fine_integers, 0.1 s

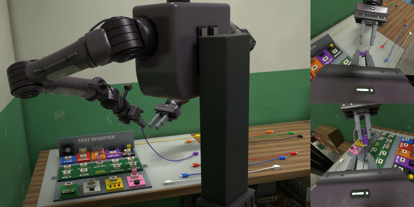R 337 -171 1021, 1 89 -46, 100 -2 -2, 30. L 350 -107 1047, 2 -76 -65, -100 -4 2, 17. Base. Camera -612 840 1442, 66 -71 -23, -74 -67 -5
33654,-17102,102109,-15811,-15253,-9367,2973,35040,-10747,104703,17453,-16654,7932,1674,0,0,0

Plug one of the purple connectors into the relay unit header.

32784,-21243,101539,-18139,-15159,-7528,5973,39103,-10785,105415,19520,-15767,7289,0,-16,14,-2
